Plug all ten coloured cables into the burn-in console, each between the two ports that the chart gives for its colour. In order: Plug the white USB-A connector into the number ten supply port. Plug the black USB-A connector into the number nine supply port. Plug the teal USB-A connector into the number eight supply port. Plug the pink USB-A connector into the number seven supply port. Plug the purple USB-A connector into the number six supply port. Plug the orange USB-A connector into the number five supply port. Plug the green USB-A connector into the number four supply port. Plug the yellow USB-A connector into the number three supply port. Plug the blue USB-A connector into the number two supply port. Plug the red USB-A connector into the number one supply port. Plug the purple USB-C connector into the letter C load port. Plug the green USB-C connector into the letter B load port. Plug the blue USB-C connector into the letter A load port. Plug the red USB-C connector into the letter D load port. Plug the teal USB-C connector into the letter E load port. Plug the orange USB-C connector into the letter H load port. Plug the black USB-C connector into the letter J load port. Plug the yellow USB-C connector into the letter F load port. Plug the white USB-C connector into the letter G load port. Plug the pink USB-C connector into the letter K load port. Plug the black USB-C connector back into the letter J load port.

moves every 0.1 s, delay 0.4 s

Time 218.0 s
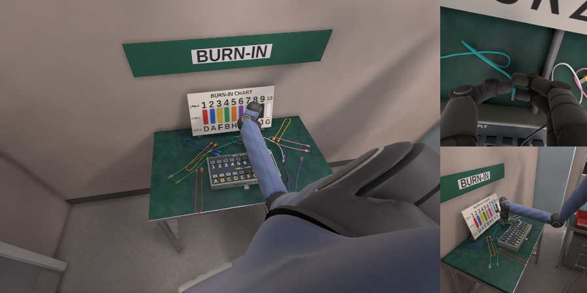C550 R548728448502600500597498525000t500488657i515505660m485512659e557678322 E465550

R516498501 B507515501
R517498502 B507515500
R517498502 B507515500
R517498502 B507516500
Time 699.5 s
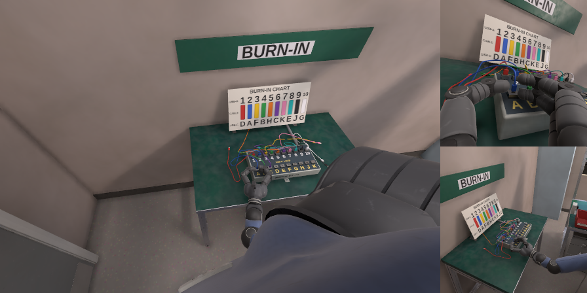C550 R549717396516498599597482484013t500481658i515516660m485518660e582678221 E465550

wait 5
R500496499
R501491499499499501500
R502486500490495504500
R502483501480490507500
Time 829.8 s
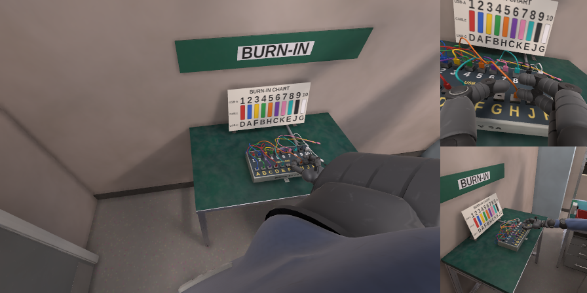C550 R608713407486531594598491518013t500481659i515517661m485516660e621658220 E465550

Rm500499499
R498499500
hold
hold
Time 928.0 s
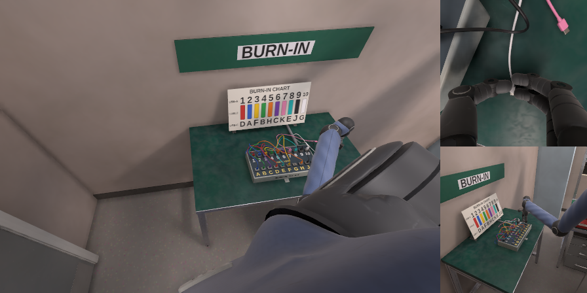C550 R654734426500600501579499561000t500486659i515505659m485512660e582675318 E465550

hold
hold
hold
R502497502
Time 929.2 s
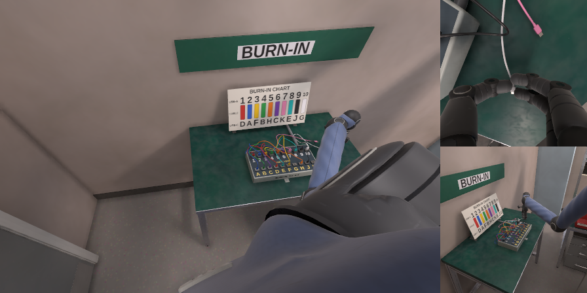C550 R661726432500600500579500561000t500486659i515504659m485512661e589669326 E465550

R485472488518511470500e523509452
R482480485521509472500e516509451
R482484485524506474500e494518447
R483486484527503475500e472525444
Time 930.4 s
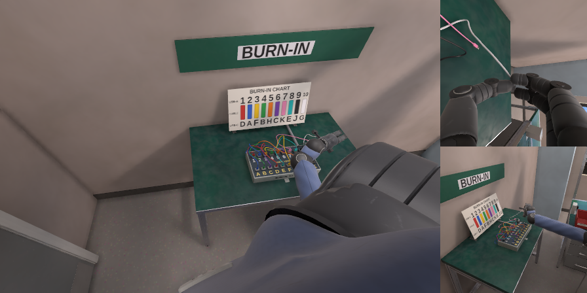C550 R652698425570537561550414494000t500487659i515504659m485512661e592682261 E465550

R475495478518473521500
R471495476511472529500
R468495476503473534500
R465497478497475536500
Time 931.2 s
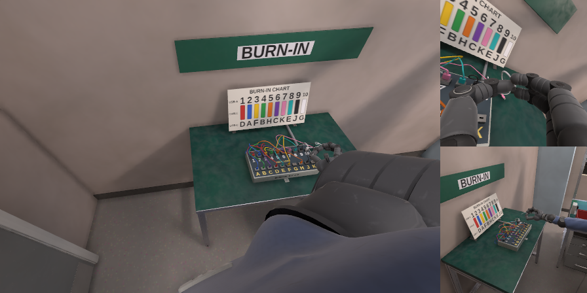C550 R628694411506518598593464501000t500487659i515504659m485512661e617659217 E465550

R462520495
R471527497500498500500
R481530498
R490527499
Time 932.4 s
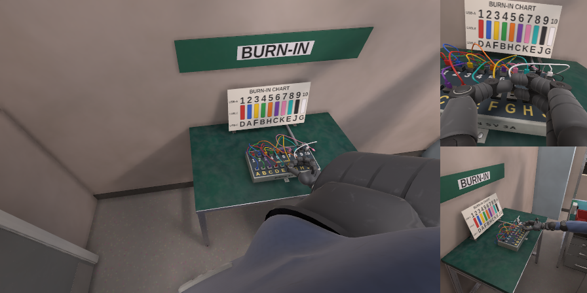C550 R601713404480526595598497521000t500487659i515504658m485512661e616660217 E465550

R499500501
hold
hold
hold
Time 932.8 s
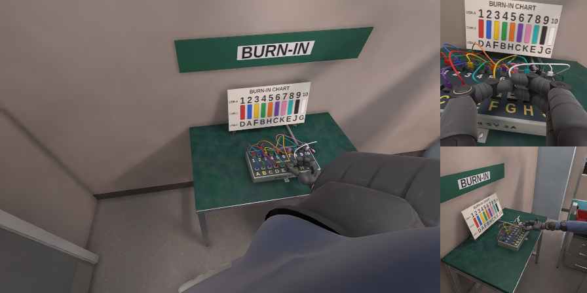C550 R601713404480526595598497521000t500487659i515503658m485512661e616660217 E465550

R498500500500501499500
R498502499502501498500e497502501
R498503499503502497500e494503500
R499503499504502497500
R499503499503502498500
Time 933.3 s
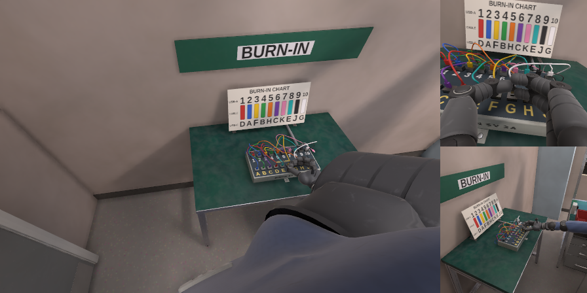C550 R601714405481526595598496521000t500487659i515503658m485512661e615660217 E465550

R500502500
R499500501
R499500501
R499500501
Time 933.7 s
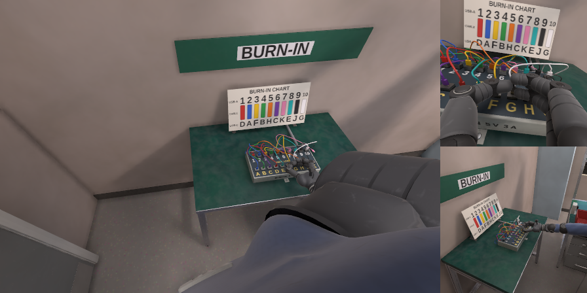C550 R601715404484522596598492518000t500487659i515503658m485512661e612662216 E465550

hold
R499500501
hold
R499499500
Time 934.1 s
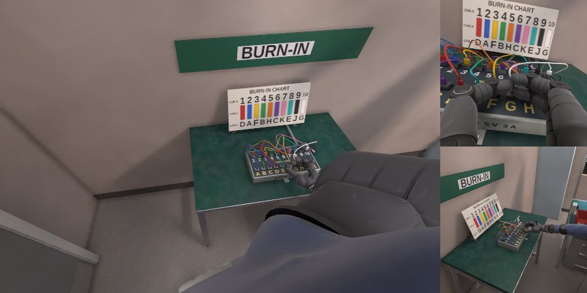C550 R601716405484522596598492518000t500487659i515503658m485512661e612663216 E465550

hold
hold
hold
hold
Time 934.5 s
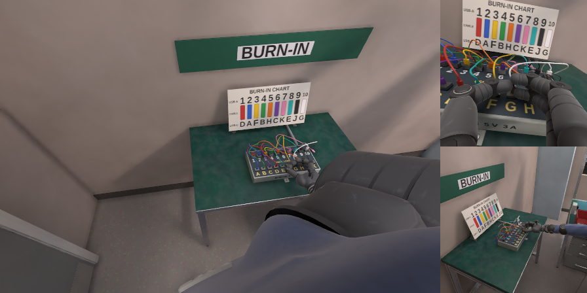C550 R601716405484522596598492518000t500487659i515503658m485512661e612663217 E465550

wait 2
R498499499501500499500
R498500499
R498500499501500500500
R498500500501500501500
R499500500501500501500
R499500500501500502500
R499500500501500502500
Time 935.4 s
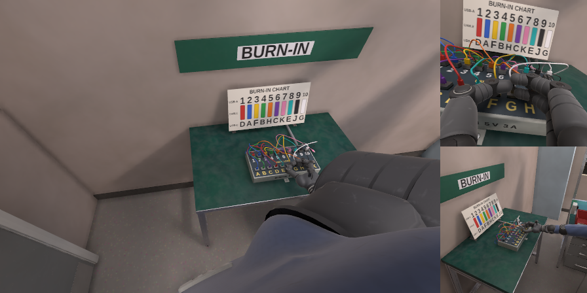C550 R601716405485521596598491518000t500487659i515503658m485512661e611663216 E465550

R499500500501500501500
R499500499501500501500
hold
R499500500501500500500
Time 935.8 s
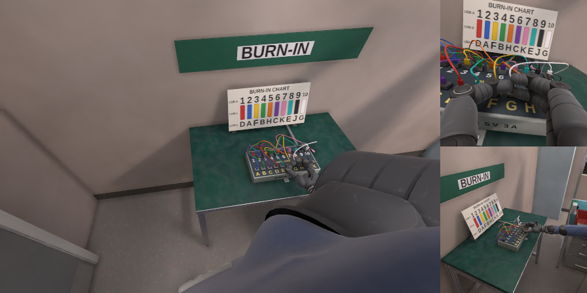C550 R601717405484519597598493517000t500487659i515503658m485512662e610664216 E465550

R499500500501500499500
hold
hold
hold
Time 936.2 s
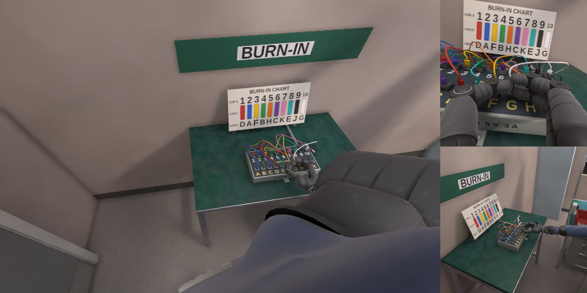C550 R601717405484518597598494517000t500487659i515503658m485512662e610664217 E465550

R498500500500499498500
R498500500501499496500
R498500500501499495500
R498500500501499495500
R498500499501499496500
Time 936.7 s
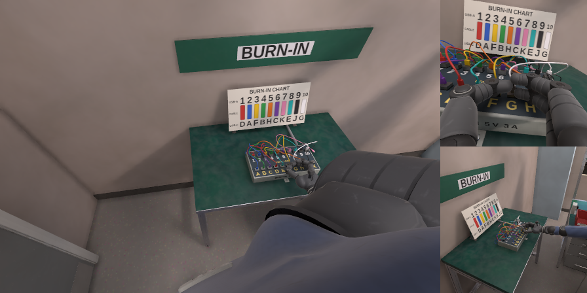C550 R601717405484518597598493517000t500487659i515503658m485512662e610664217 E465550

R498500499502499496500
hold
hold
hold
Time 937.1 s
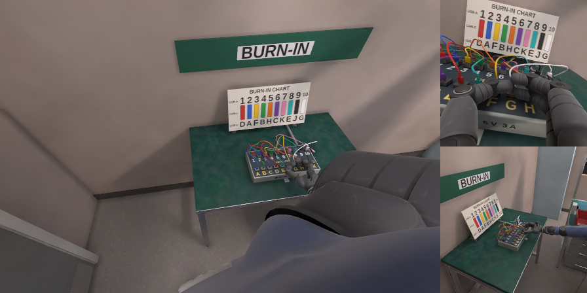C550 R601717405484517597597485519000t500487659i515503658m485512662e611663217 E465550

R499500500499501502500t500510495i500495498m500489495
R499500500498501505500t500514491i500492495m500486492
R499500500498501505500t500515491i500491495m500485492
R499500501499500503500
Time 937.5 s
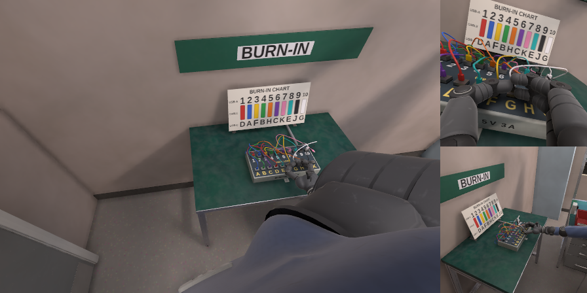C550 R601717405484516597597483519000t500487659i515503658m485512662e611663217 E465550

Rt500510493i500497497m500489493
Rt500502497i500506500m500496496
R499500500t500497499i500511501m500502498
Rt500496500i500512502m500503499
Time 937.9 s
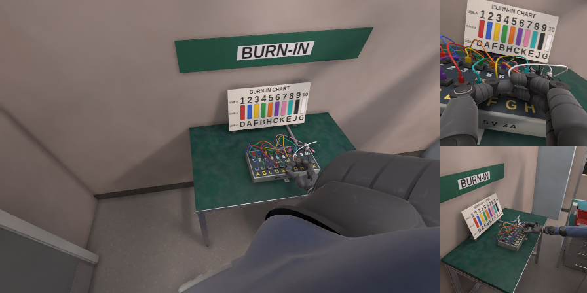C550 R601717405484517597598488518000t500487659i515502658m485512662e610664217 E465550

Rt500496500i500511502m500503499
Ri500505501m500503500
Rt500499500i500501500
hold
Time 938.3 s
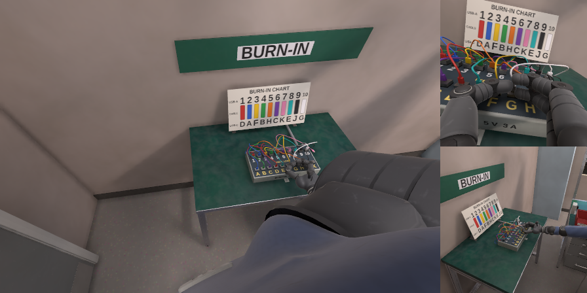C550 R601717405483517597598489519002t500486658i515509659m485513660e610664217 E465550

Ri500499500
hold
Rt500501500
Rm500499500
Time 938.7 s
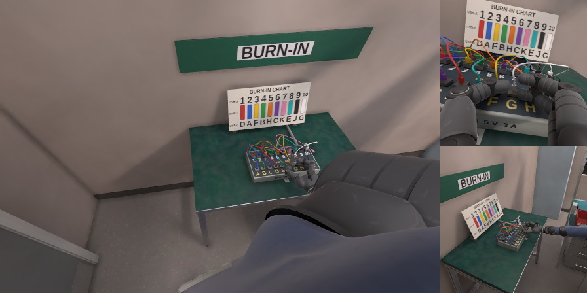C550 R601717405483517597598489519010t500484658i515515660m485516660e610664217 E465550

Rt500498500i500502500m500501500
Rt500498500
hold
R500495500
R501491500499501500500t500499500
R500486501495506501500
R498483502491510501500
R495487503491510500500
R493495503492509500500
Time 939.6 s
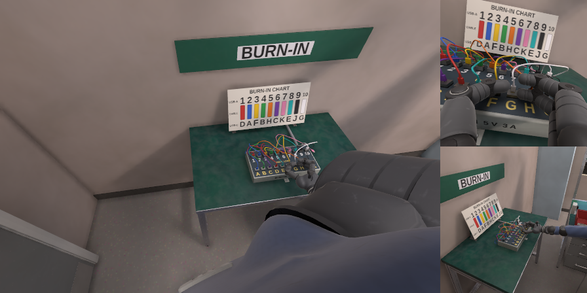C550 R601716404484518597598489518013t500482658i515517660m485517660e611663216 E465550

R493500504
R493500504498502500500
hold
hold
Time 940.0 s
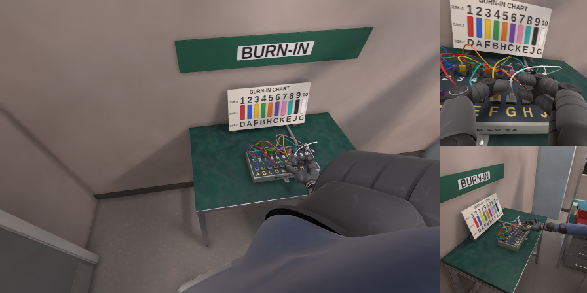C550 R601711406497530595599492506013t500481658i515517660m485517660e605666215 E465550

R499499500t500500501
hold
hold
R498500500
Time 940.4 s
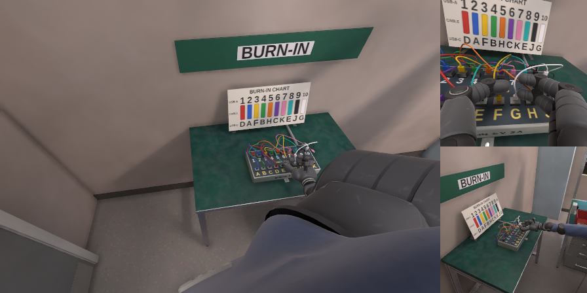C550 R599712407498531595600492504013t500482658i515517660m485517660e603667215 E465550

R497500499501500500500t500499501
R497500498
R497501499
R498502500
R499502500
R499502499t500498500
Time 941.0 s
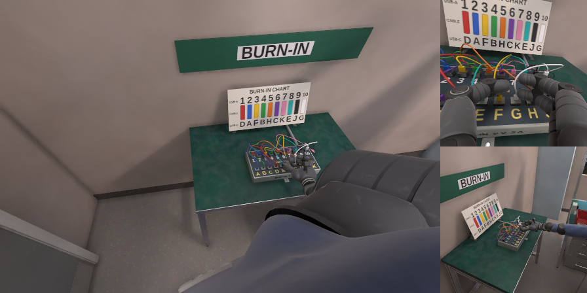C550 R599712406498531595600492504013t500482659i515517660m485517660e603667215 E465550

hold
R499501499
R500502499m500499500
hold
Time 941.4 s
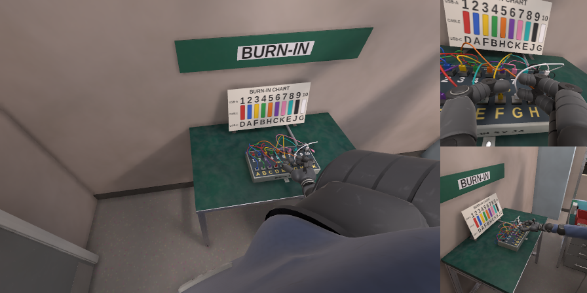C550 R599713406498530595600492504013t500482659i515517660m485517660e602667215 E465550

R499503500
R499503500
R500504499t500500501
R500505499
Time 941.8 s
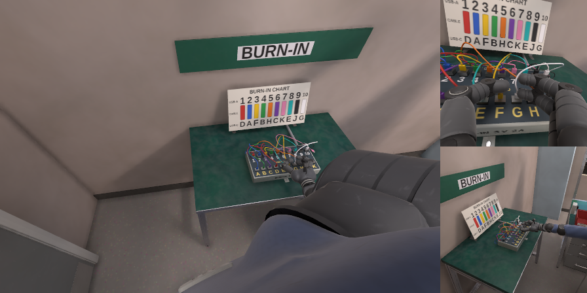C550 R599713406498530595600492504014t500481658i515517660m485518660e602667215 E465550

hold
R499506500m500499501
hold
R499507499m500499501
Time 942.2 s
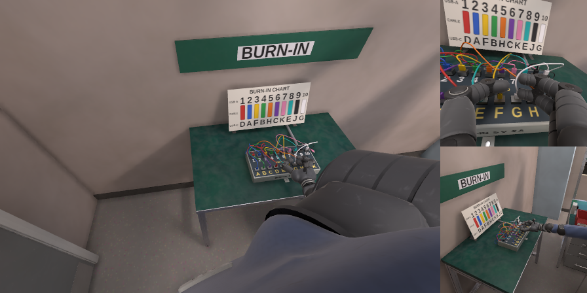C550 R599713407498530595600492504014t500481659i515517660m485517660e603667216 E465550

Rt500501500m500499501
hold
Rt500501499
hold
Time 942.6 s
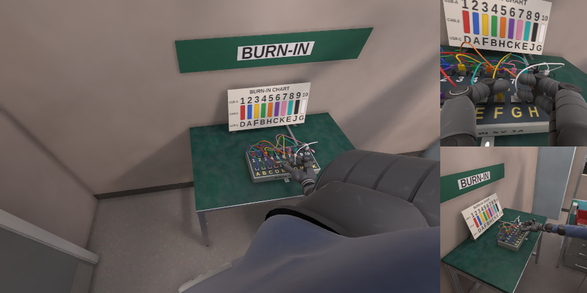C550 R599713407498530595600492504014t500481659i515517660m485517660e603668216 E465550

hold
R500503500
R500499500
R501496499
R501493498
R500494498500500500500
hold
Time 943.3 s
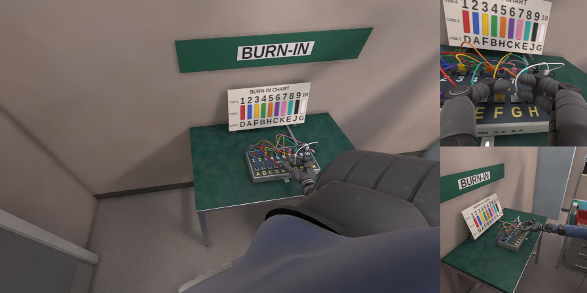C550 R599713407498531595600492504013t500481659i515517660m485517660e603667216 E465550

Rm500501499
hold
R499499499t500496500i500504500m500505499
R500497496t500492500i500507500m500508500e506496498
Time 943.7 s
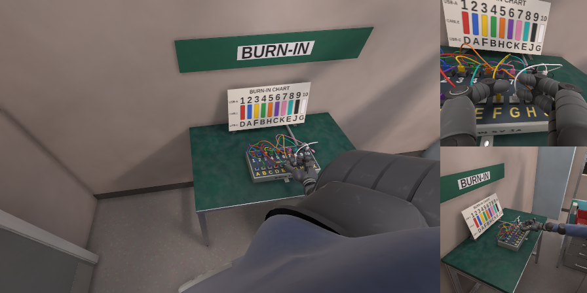C550 R600711406498531595600492504013t500482658i515517660m485516661e603667215 E465550

R503493492500500499500
R511486487499501494500
R520480483498503486500
R529476485494505475500
R535476490490507466500
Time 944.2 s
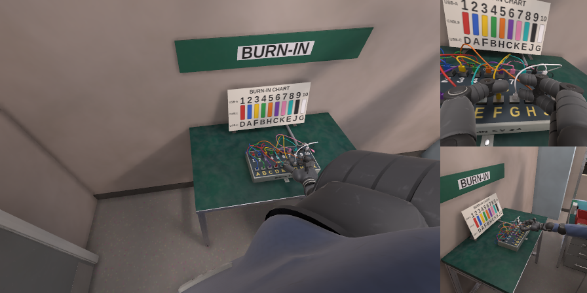C550 R600711405498531595600492504023t500477658i515522660m485522660e605665213 E465550

R535480498486508464500
R530486505483507467500e500512524
R527489509482506470500e501515534
R524492512480505474500e503516542
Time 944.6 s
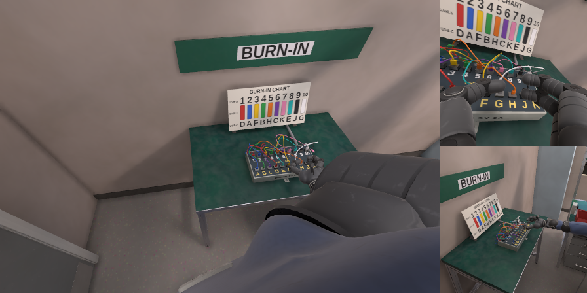C550 R611702399512535593594466501028t500474658i515524660m485525660e607662208 E465550

R522495514478504478500e506516550
R521496516477504480500e511514558
R520497517476502483500e519507563
R518497519474500486500e525501566
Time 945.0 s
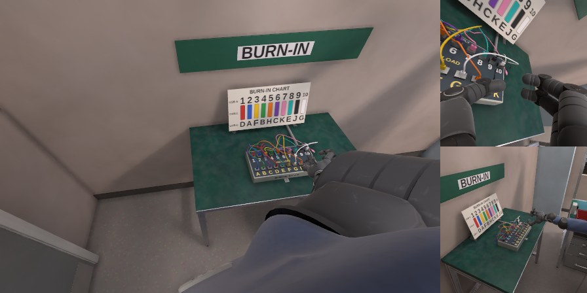C550 R625697400538545581568427508028t500474658i515524660m485525660e608666219 E465550

R518498519473499489500e522499571
R520500524470496492500e521497576
R523503531463491496500e516495580
R523504533463489500500e497502577
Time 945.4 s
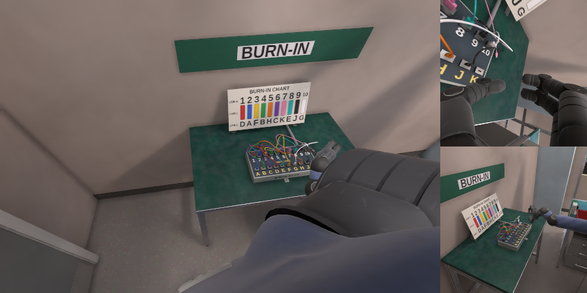C550 R635696406553556563547418533028t500474658i515524660m485525660e616668242 E465550

R517504528472488504500
R509506521480488507500
R506506517483489508500
R507506517485489508500
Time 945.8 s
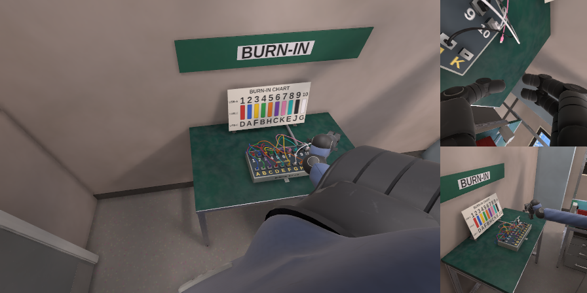C550 R644698416555574538534439572028t500474658i515524660m485525660e621667272 E465550

R507509519488487509500
R505512520490486511500
R503514520491485512500
R503514520492485512500
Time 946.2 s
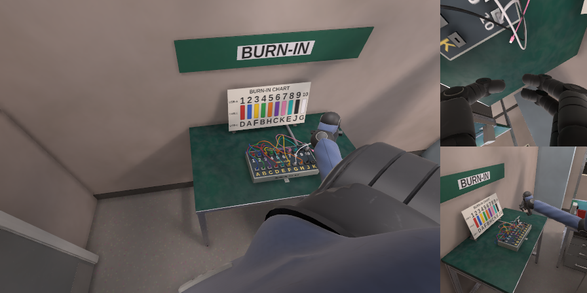C550 R648702424544587522525464590028t500474658i515524660m485525660e608674285 E465550

R503518520494484513500
R503527522496482514500
R501534522498483514500
R499534517500490508500
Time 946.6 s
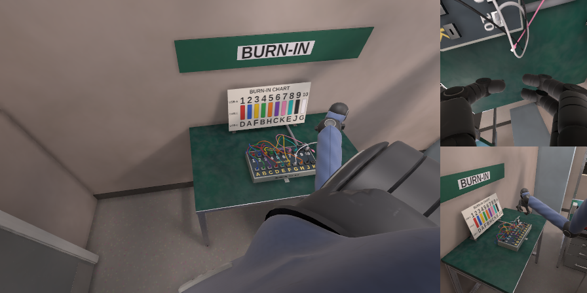C550 R651708433522597513507485599028t500474658i515524660m485525660e587676310 E465550

R498529510501497502500
R498520503
R499510500
R500504498
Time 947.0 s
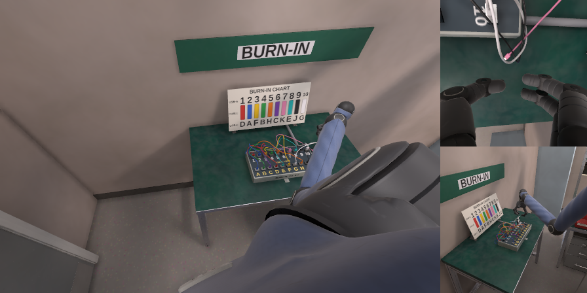C550 R651722443498600510485490598028t500474658i515524660m485525660e577671329 E465550

hold
R500499499
hold
hold
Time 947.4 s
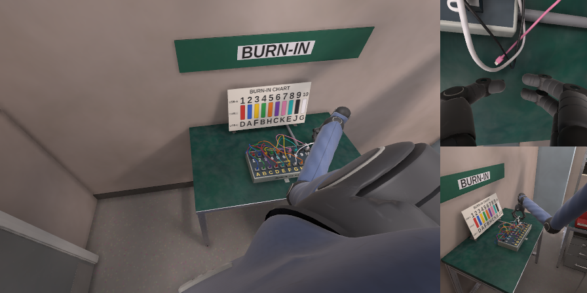C550 R650730445498599510484490598028t500474658i515524660m485525660e576671330 E465550

hold
R500497498
R501496497
hold
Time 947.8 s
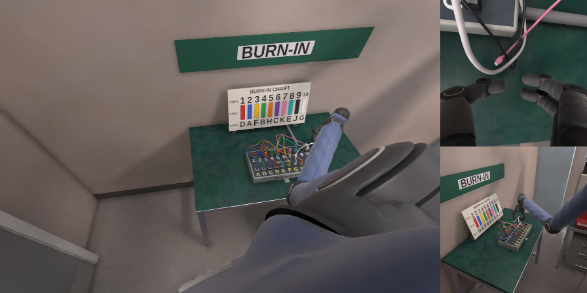C550 R650730445498599510484489598028t500474658i515524660m485525660e576671330 E465550

hold
hold
R496498499
R492499498
R489499497
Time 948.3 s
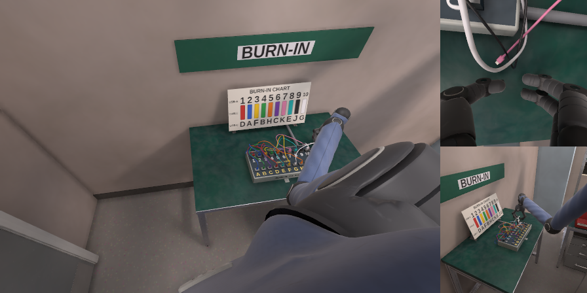C550 R651730444498599510484489598028t500474658i515524660m485525660e576671329 E465550

R489499496
R489498497
R489499497
R489500497
R491500497
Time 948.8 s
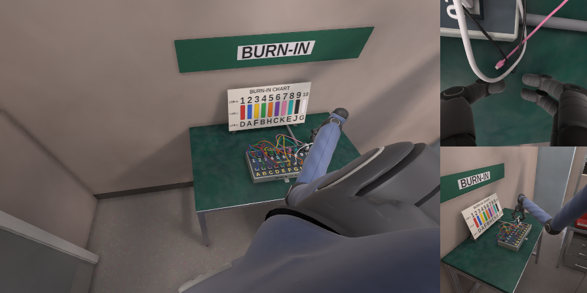C550 R647730444499599510484489598028t500474658i515524660m485525660e574672328 E465550

R495499498
hold
R500498499
hold
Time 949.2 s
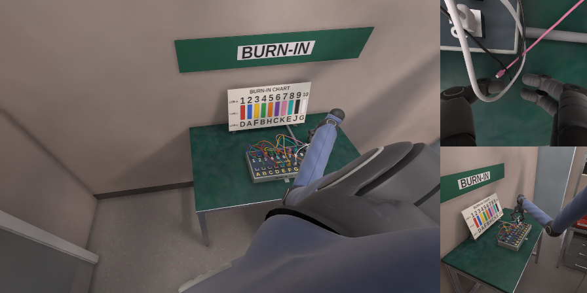C550 R643731443499599510484489598028t500474658i515524660m485525660e572674326 E465550

hold
R498499498
R496500498
R495501498
R496502498
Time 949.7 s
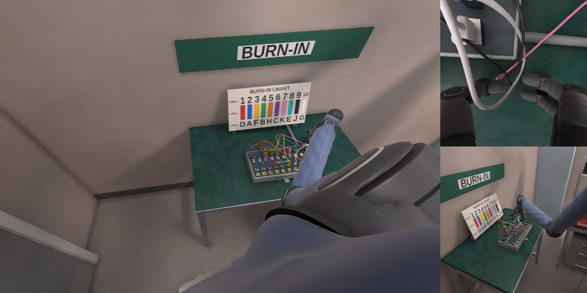C550 R642731443498599510484489598028t500474658i515524660m485525660e572674326 E465550

R497503498
R499503498
R500502499
R500502499
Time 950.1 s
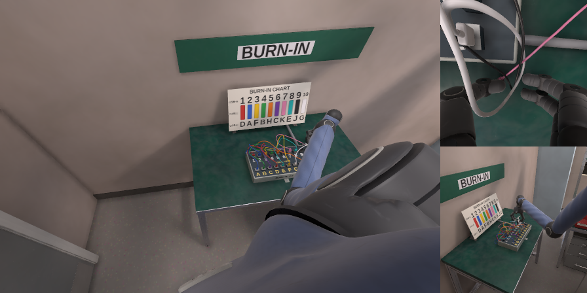C550 R641732443499599510484489598028t500474658i515524660m485525660e571674325 E465550

R499502499
R499502498
R500498499t500500501
hold
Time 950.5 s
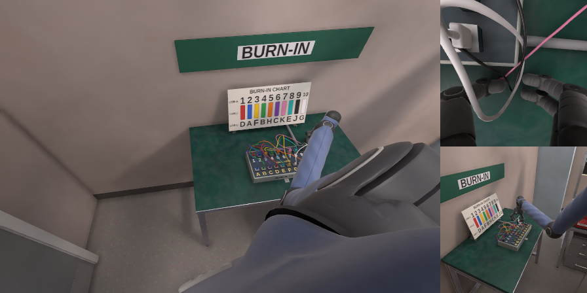C550 R640734443498599510484490598028t500474658i515524660m485525660e571675325 E465550

Rt500499502
hold
hold
hold
